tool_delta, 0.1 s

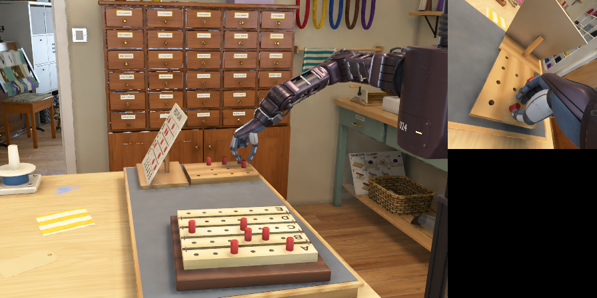R 67 392 1327, 0 100 0, -100 0 10, 18, tips 13 24 104, 20 55 105, 5 54 106, -8 33 56, -18 33 50. Base. Camera 480, 0 27 96, 100 -2 0

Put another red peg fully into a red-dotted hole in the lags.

R499500513500500500493t500504500i500496500m500494500r500501499l501500499 B500500500
